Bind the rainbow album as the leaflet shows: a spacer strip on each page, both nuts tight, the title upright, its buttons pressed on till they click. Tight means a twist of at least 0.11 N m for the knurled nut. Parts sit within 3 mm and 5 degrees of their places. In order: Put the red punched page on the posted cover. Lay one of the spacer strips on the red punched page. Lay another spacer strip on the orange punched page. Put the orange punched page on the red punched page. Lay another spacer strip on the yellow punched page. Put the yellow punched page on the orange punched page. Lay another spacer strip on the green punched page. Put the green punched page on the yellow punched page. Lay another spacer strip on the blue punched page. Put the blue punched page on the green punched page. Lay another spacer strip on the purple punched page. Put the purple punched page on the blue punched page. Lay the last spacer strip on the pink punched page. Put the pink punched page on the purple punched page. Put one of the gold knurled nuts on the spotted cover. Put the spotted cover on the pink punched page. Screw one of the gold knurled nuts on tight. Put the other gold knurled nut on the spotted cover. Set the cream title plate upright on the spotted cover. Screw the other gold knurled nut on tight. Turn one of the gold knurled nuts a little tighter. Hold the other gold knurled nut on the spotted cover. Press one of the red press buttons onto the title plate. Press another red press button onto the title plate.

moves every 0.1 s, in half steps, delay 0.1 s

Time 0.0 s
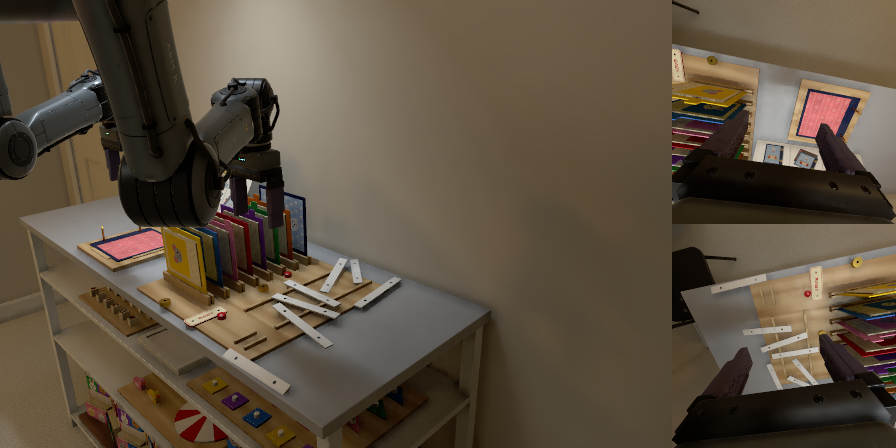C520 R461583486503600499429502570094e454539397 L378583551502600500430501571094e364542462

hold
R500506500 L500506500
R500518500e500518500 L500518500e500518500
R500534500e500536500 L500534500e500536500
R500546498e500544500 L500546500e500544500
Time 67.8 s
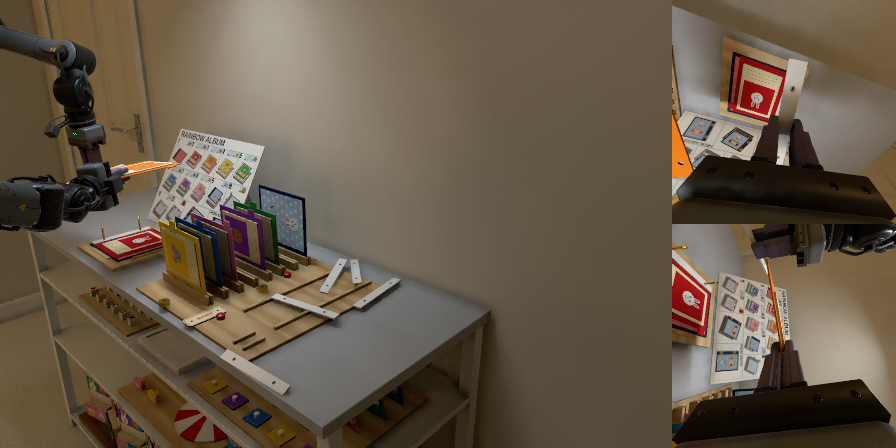C520 R374574554517503599491400504006e337544421 L340589597508599508422501563019e272498621

B512546475
B510539478
B507532482
B505524487
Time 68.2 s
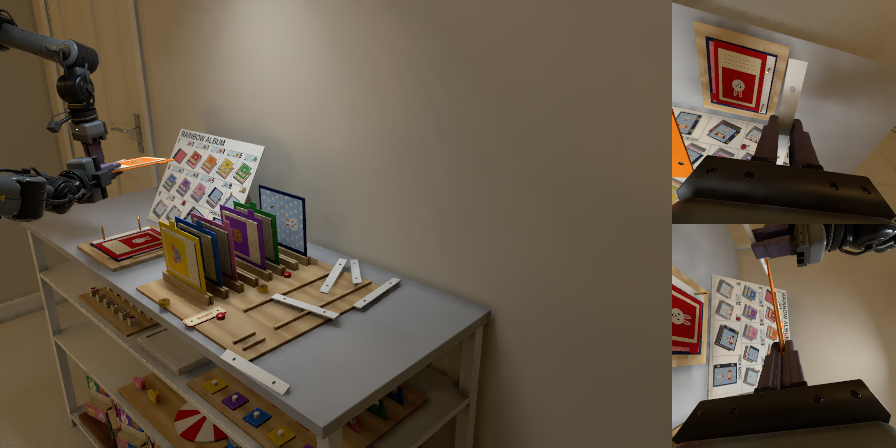C520 R367574566524502597491400505006e321544435 L336589611509599508427501569019e270498639

B504516492
B502508496
hold
hold
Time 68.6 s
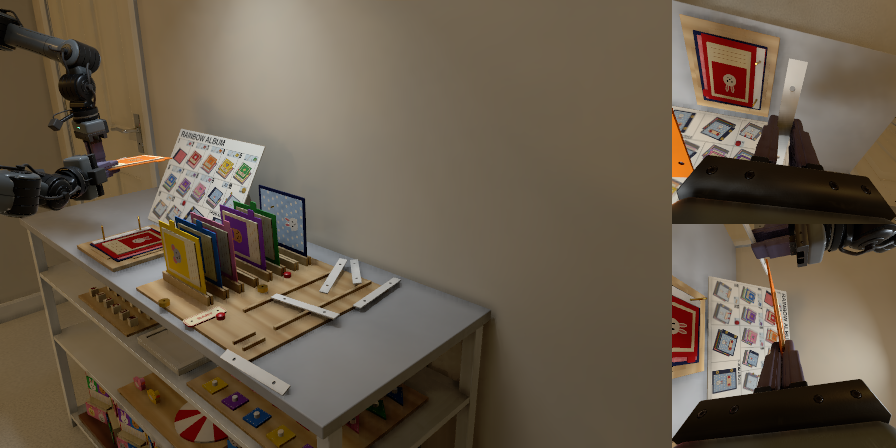C520 R365574569527502596491400505006e317544438 L335589616509599507429501570019e269498643

hold
hold
hold
hold
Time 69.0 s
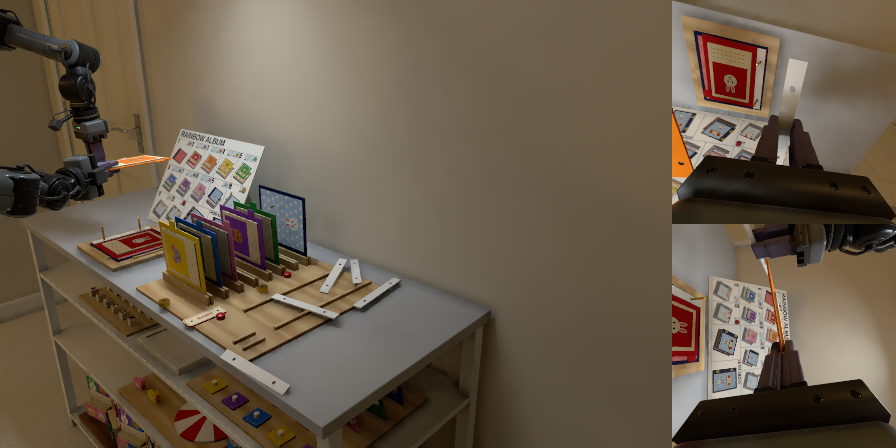C520 R365574569526502596491400505006e317544438 L335589615509599507429501570019e269498643

R498520502 L502510500
R496542504 L504522500498500502500
R494558504500500498500 L504532498
R493568507498500498500 L506536497496500502500
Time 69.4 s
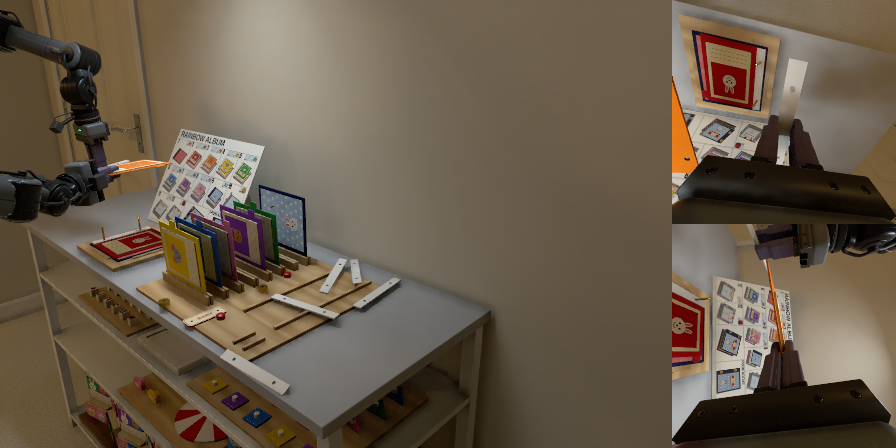C520 R364580570526502596491401505006e319546440 L335592615508599507429501570019e271500642

R489574507 L506538499496502504500
R489574507498500498500 L506538499496502504500
R494572504 L508540497496500502500
R496566502 L506542497496500502500
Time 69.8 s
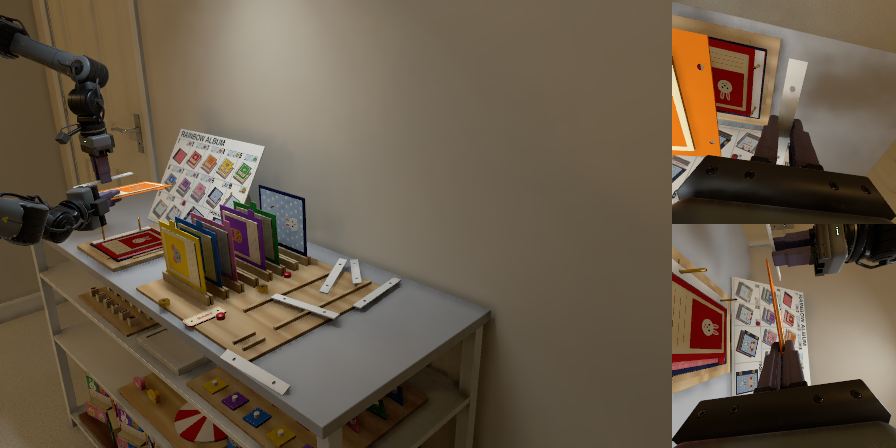C520 R362597571527503596490401506006e322550447 L337601615505600504429501571019e274504640

R496558500 L506542497496502504500
R496550500 L506538499
R500542500 L506534499498500502500
R500536500 L504528502496500502500
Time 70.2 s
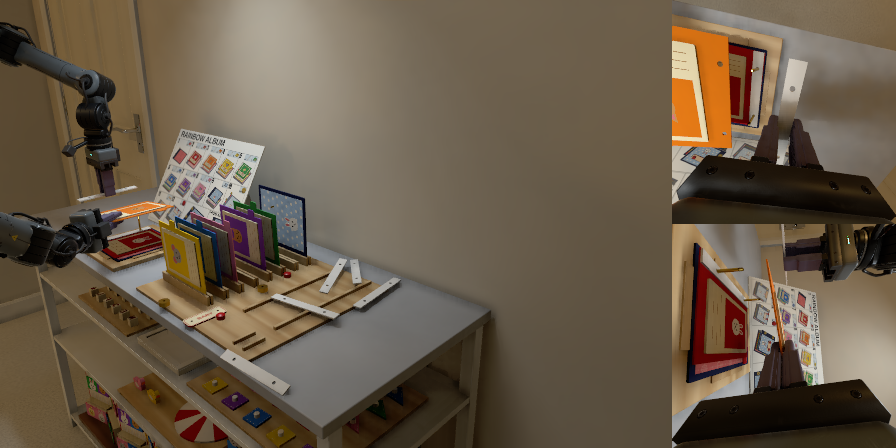C520 R361608571527503596490401506006e325553451 L338609614503600501430501571019e276508638

R500524500 L504518500e512502495
R500514500 L502510498
L502506500
L500502500
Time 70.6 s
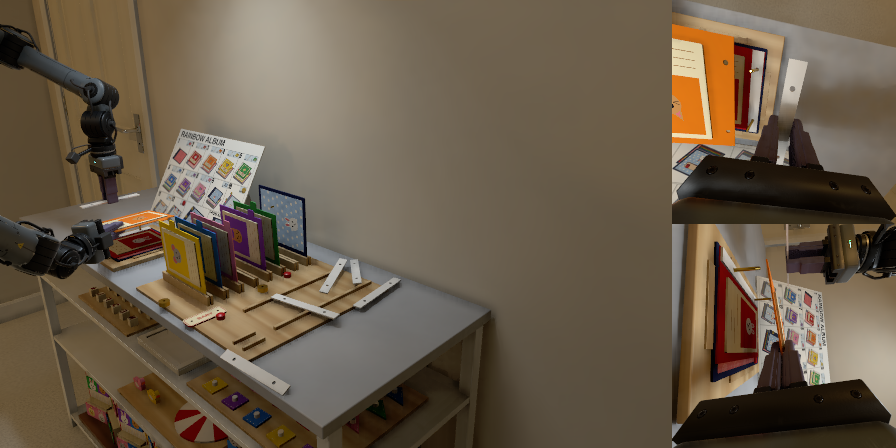C520 R361614571527503596490401506006e328554454 L339614614502600500430502571019e278509637

hold
hold
R495502506
R489506513498502498500
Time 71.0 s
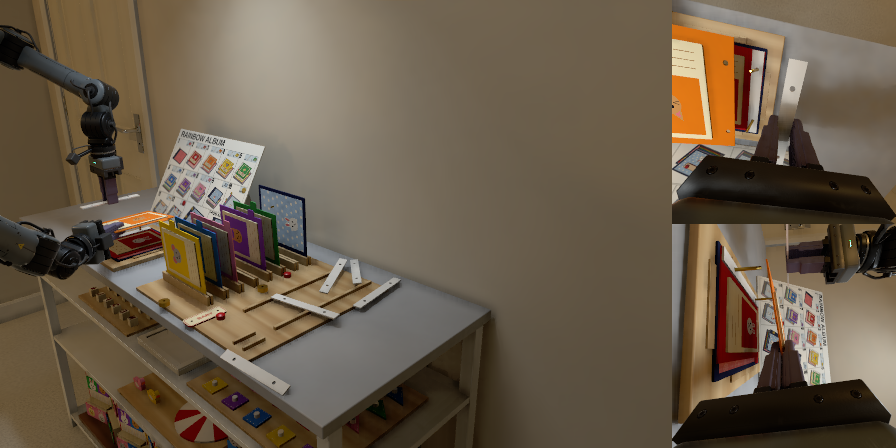C520 R361614572526504596490401506006e327554455 L339614614502600500430502571019e278509637

R488506519
R486506521500502500500
R489506517
R491506513
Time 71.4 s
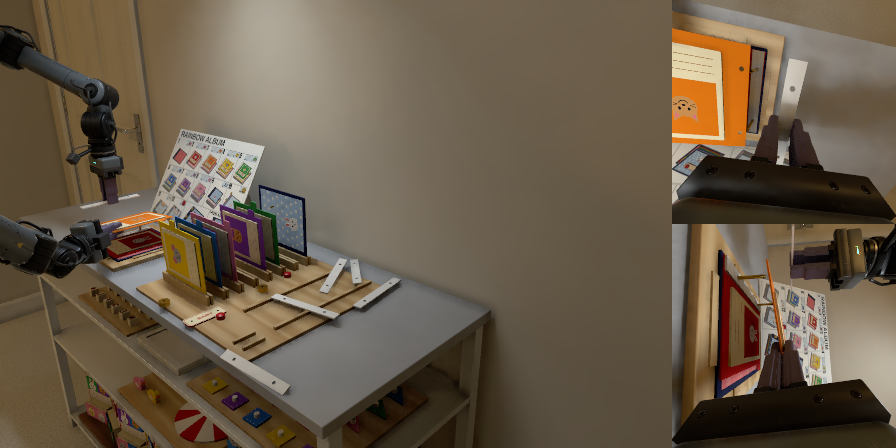C520 R358616576528504596489401507006e326555458 L339614614502600500430502571019e278509637

R493504507
R494504503
hold
hold
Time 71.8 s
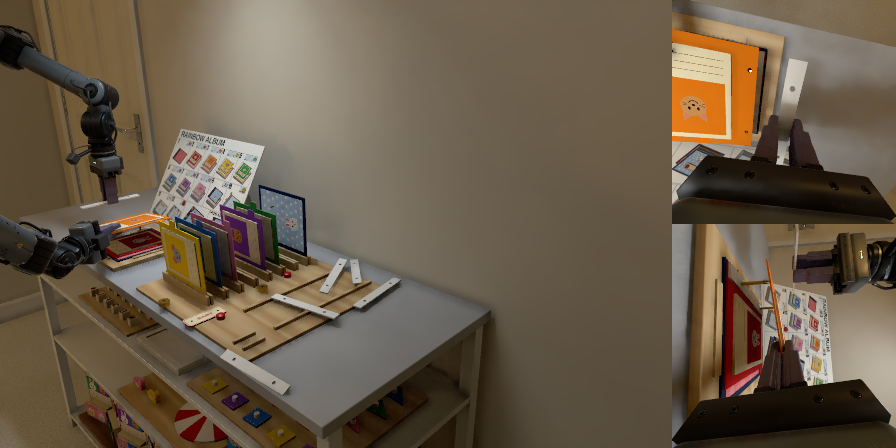C520 R357617577528504596489401507006e326555460 L339614614502600500430502571019e278509637

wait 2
R502500502500502498500
hold
R500504502
R500506500
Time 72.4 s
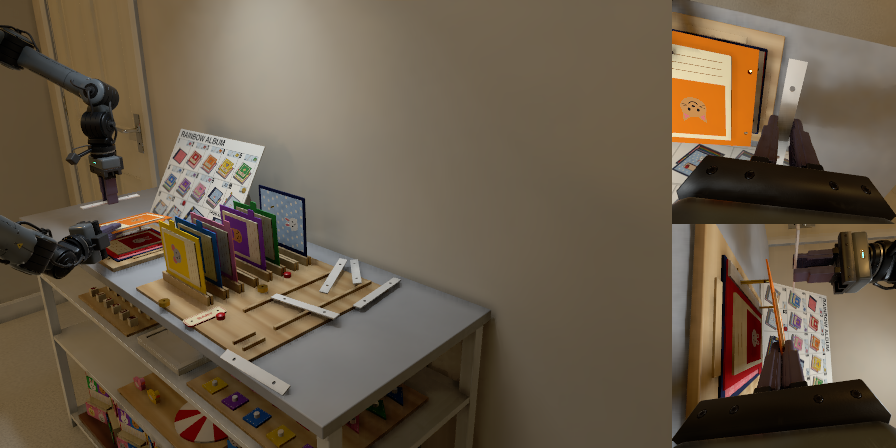C520 R357617577529504596488401508006e326555460 L339614614502600500430502571019e278509637

R500506500
R500508500
R502508500
R500508502
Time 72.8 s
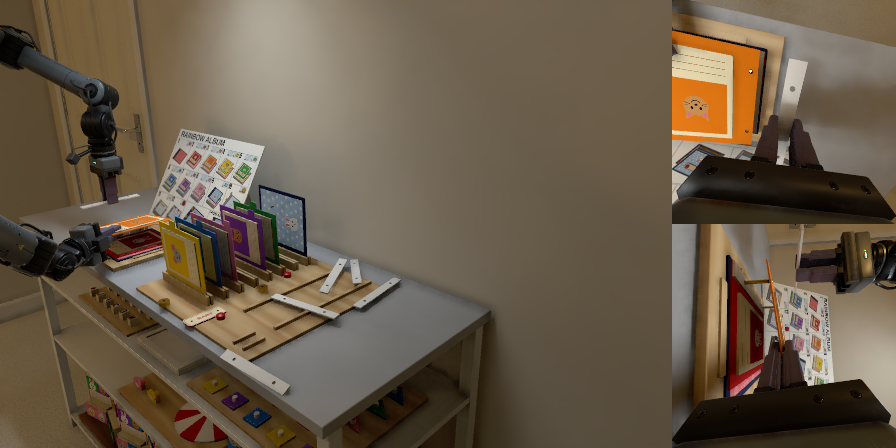C520 R357618577529504596488401508006e327555461 L339614614502600500430502571019e278509637

R500510500
R500510500500500498500
R500512500
R500516500494500497500
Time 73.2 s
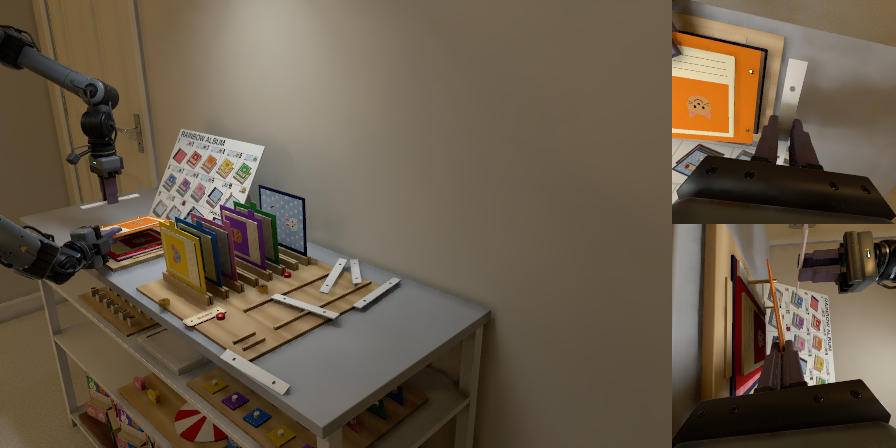C520 R357620577528502596489401506006e328556463 L339614614502600500430502571019e278509637

R500518500
R500498500500500500500
hold
hold
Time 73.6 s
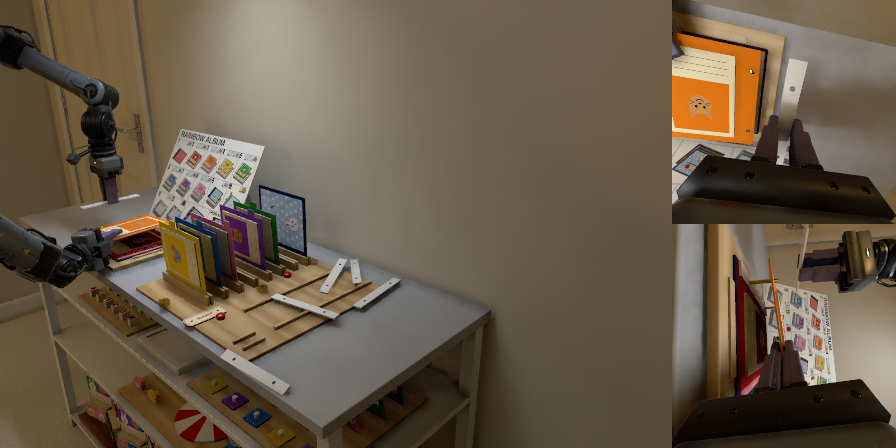C520 R357620577528502596489401505006e328556463 L339614614502600500430502571019e278509637

hold
hold
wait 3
R498502498
R498502498498500500500
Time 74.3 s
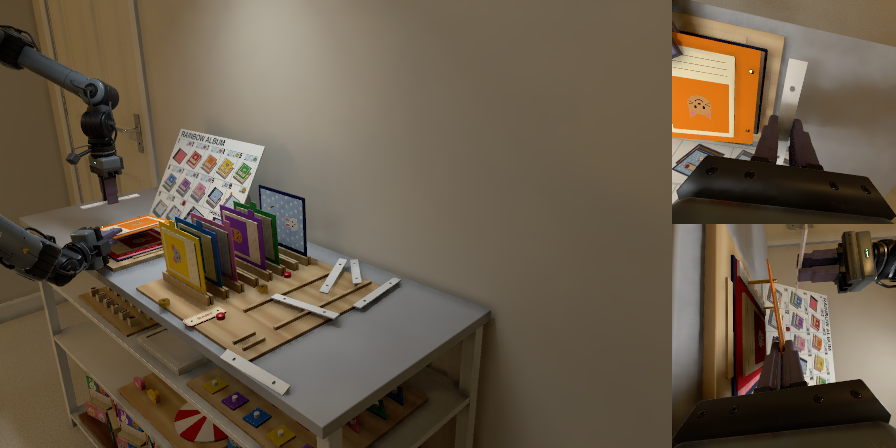C520 R357620577528502596489401505006e328556463 L339614614502600500430502571019e278509637

hold
R500502498498500500500
R500502500498500498500
R500504500498500498500
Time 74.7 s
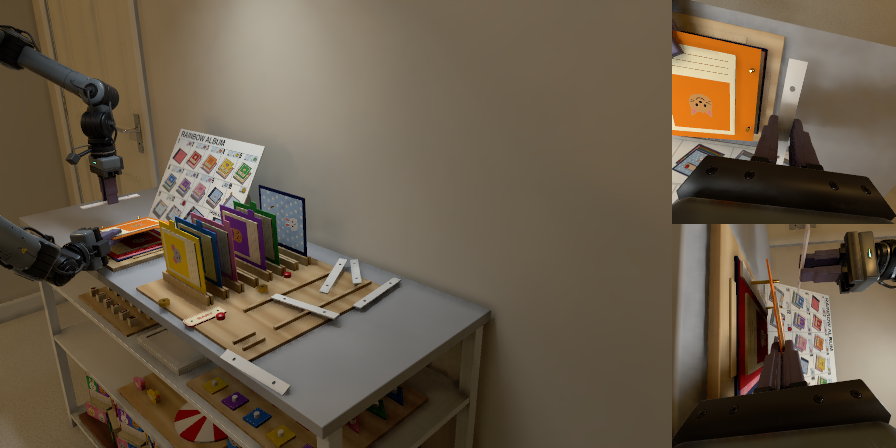C520 R357621577528504596489401507006e328556463 L339614614502600500430502571019e278509637

R500508502498500498500
R500510502498500496500
R500510502498500496500
R500510500498500498500
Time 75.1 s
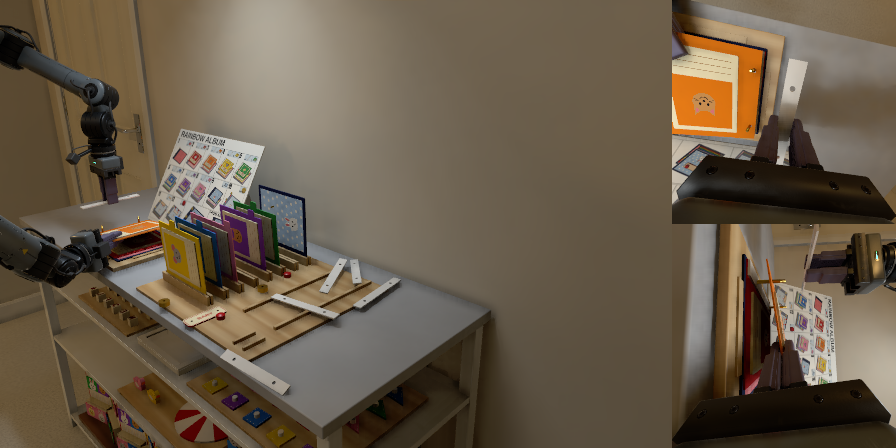C520 R357623577529505596487401509006e329556464 L339614614502600500430502571019e278509637

R498510498498500498500
R498512498498500498500
R500498500
R500496498
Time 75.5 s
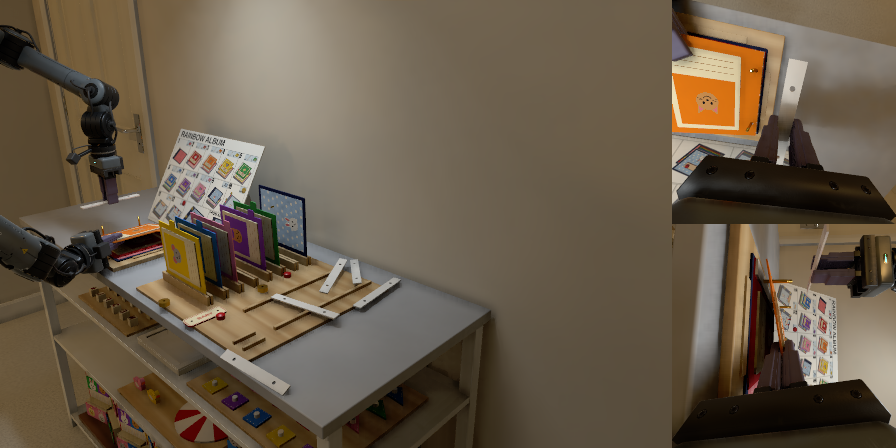C520 R357624577529507596485402512006e328556464 L339614614502600500430502571019e278509637

R502498498
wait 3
R500500498500500500515
R500500498500500500507
hold
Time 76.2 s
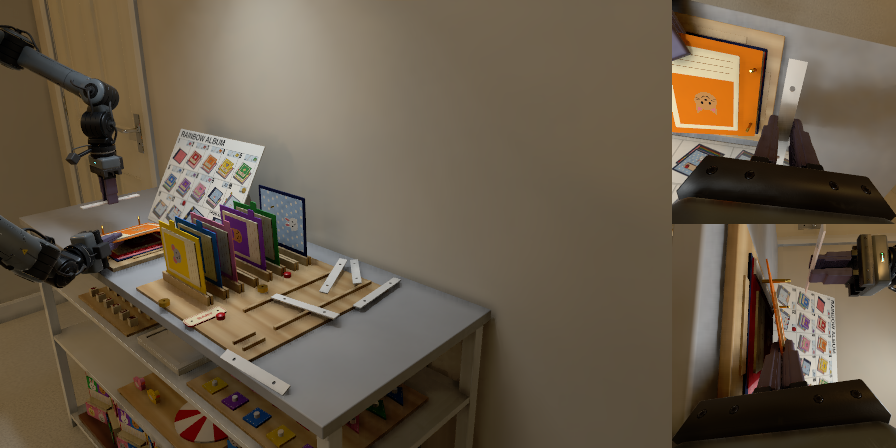C520 R357623577529506596486402511006e328556464 L339614614502600500430502571019e278509637

hold
hold
hold
R498500500
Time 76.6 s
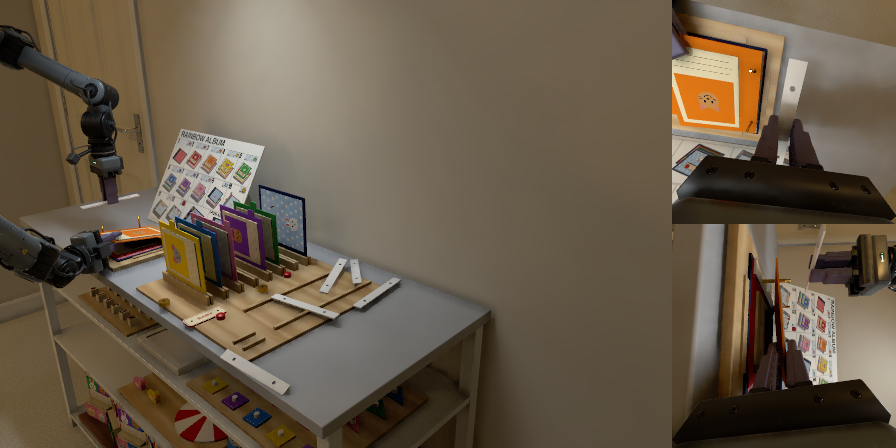C520 R357623577529506596486402510013e328556464 L339614614502600500430502571019e278509637

R496500494
R491500491
R489502487
R489502487
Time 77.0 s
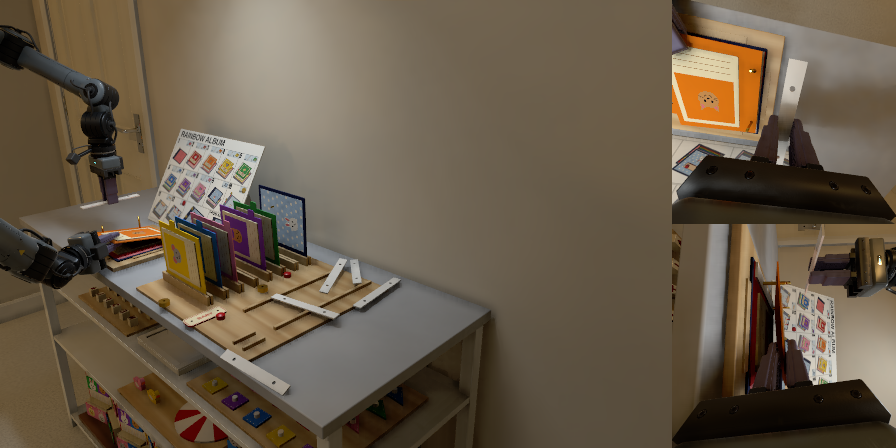C520 R355623575529506596486402511013e327556462 L339614614502600500430502571019e278509637

R489502485
R489502485 L502500498
R489500485 L507504491
R487500485 L515510483
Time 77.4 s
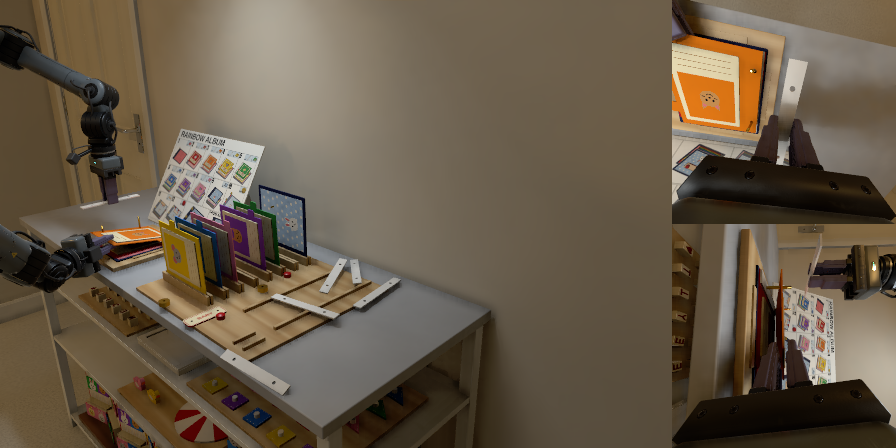C520 R353624572529506596486402511013e326555461 L339614614502600500430502571019e278509637

R487502483 L520514476
R486500481500500500505 L524514474
R488498481 L526512472
R488500483 L524514472
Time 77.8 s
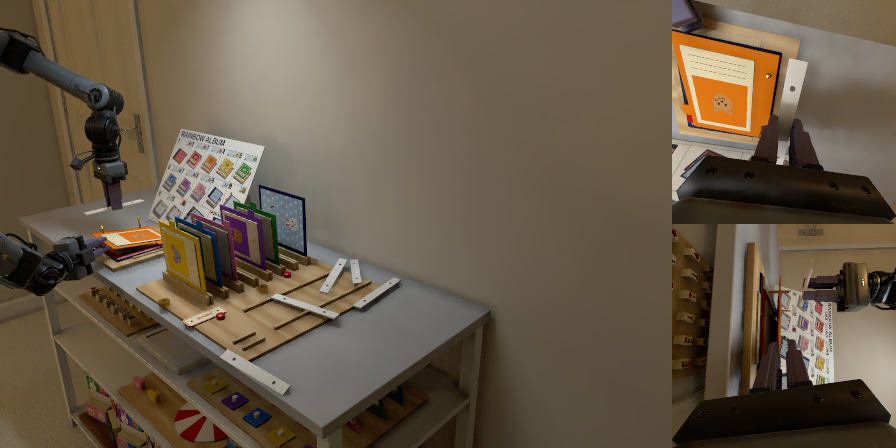C520 R350624568529506596486402511013e325554458 L344617609502600500430501571019e283512634

R491502487 L520514474
R495502490500500500497 L516514481
L511512489
L505512494
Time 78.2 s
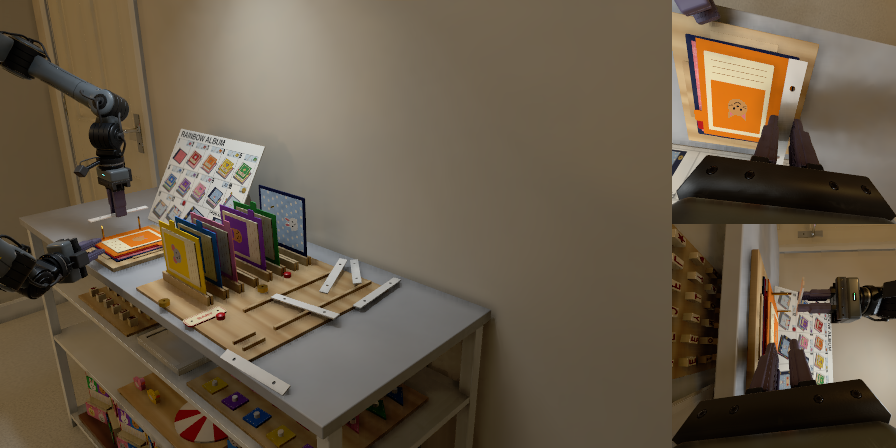C520 R349624565529506596486402511018e324553456 L348620603502600500430501571019e289516630

L502514498
L502514498
L502508498498500500500
L500504500
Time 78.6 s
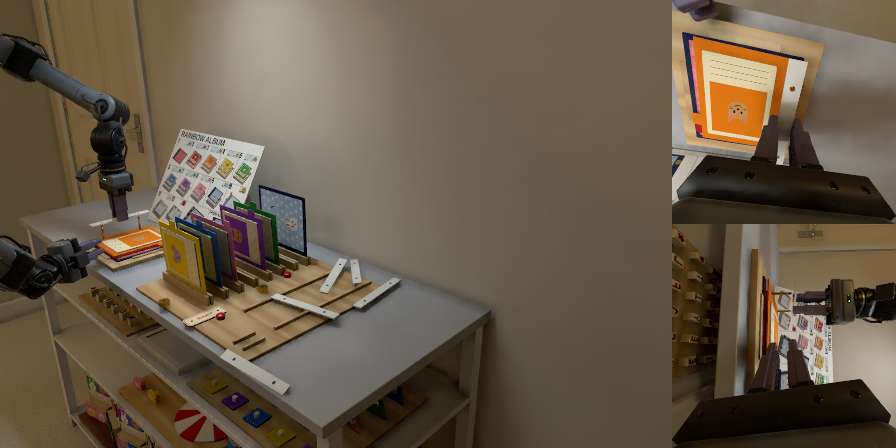C520 R349624565529506596486402511015e324553456 L348623603502600499430502571019e290517628

hold
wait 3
L500500500
L500502498
L500504498
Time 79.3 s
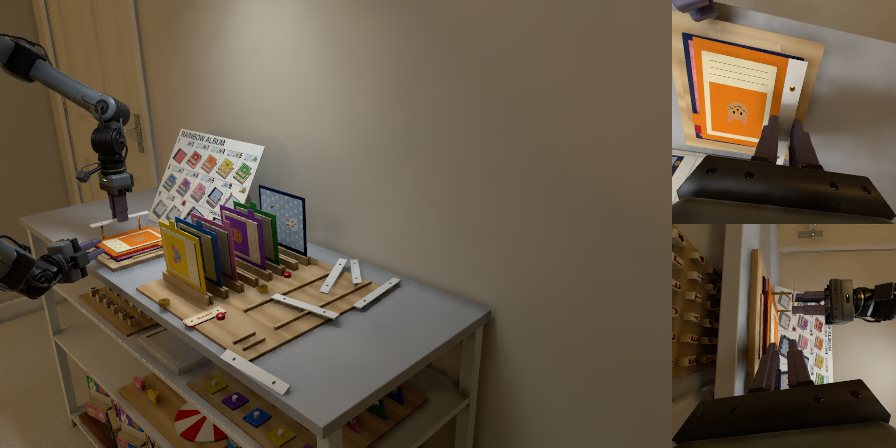C520 R349624565529506596486402511015e324553456 L348623603502600499430502571019e290517628

L500506500502500500500
L500508502
L500508500
L500508500
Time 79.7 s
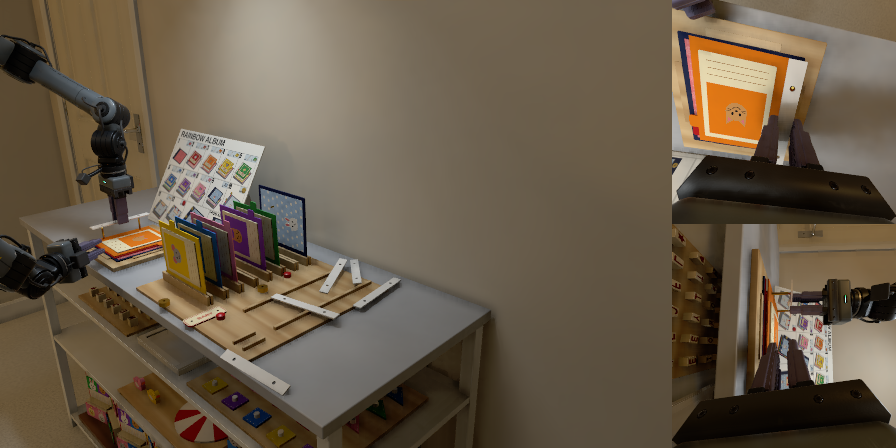C520 R349624565529506596486402511015e324553456 L348625603502600500430501571019e290518628

L498508500
L498508500
L498510500e504498500
L500510500
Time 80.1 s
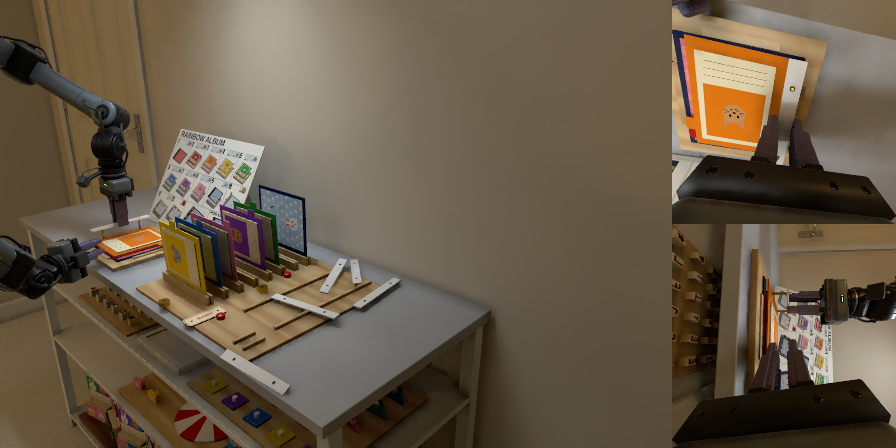C520 R349624565529506596486402511015e324553456 L348627603502600500430501571019e290518627

L502510500
L500510498
L500510498
L500512500
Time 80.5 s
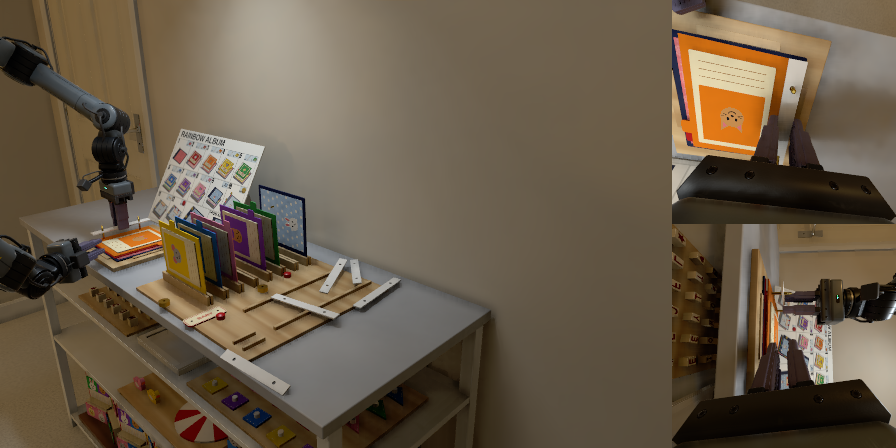C520 R349624565529506596486402511015e324553456 L348629603502600500430501571019e291519626

L500512500
L500510498
L500512500
L500512500
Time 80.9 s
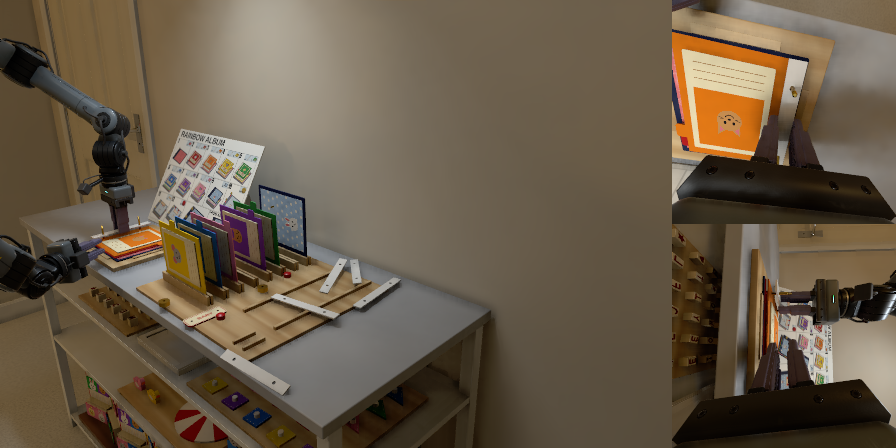C520 R349624565529506596486402511015e324553456 L348632603502600500430501571019e291521625

L500508500
L500504500
L500502500
hold
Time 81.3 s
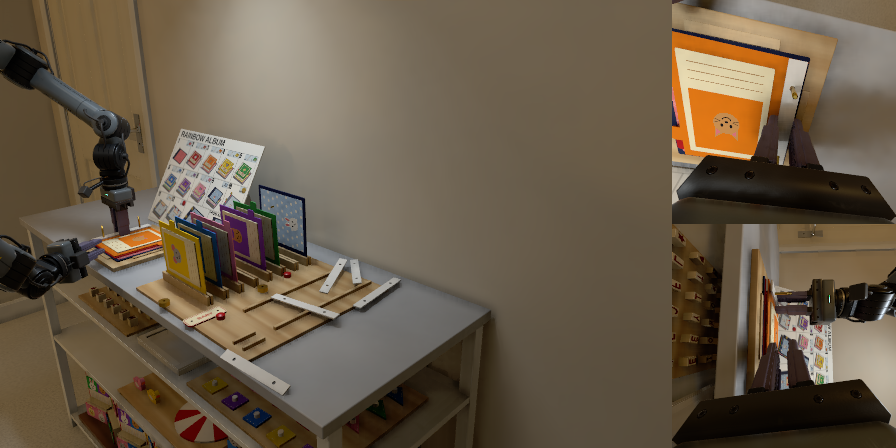C520 R349624565529506596486402511015e324553456 L348633603502600500430501571019e291521625

hold
R502484496497496492500 L500500500500500500514
R507470491497492486505 L500498500500500500509
R513462487496490482500 L500486498
R513454489494486480503 L500474500
